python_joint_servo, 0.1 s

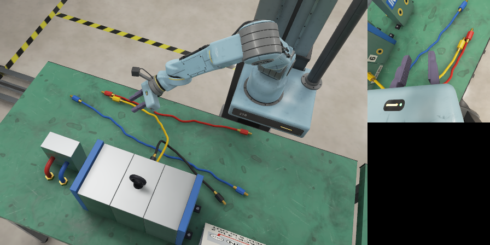R joints 12 39 -53 130 -16 -46 -120, 385 -433 134, 47 -68 -56, -83 -56 0, 37. Torso joints 522. Base. Camera 965 -98 1069, -51 -13 -85, -34 94 6
arm.servo_j([0.202, 0.685, -0.921, 2.265, -0.275, -0.810, -2.101])
arm.gripper.move(0.037)
torso.move(0.522)
base.move(0.000, 0.000, 0.000)

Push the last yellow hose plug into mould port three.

arm.servo_j([0.206, 0.792, -0.961, 2.251, -0.116, -0.729, -2.071])
arm.gripper.move(0.032)
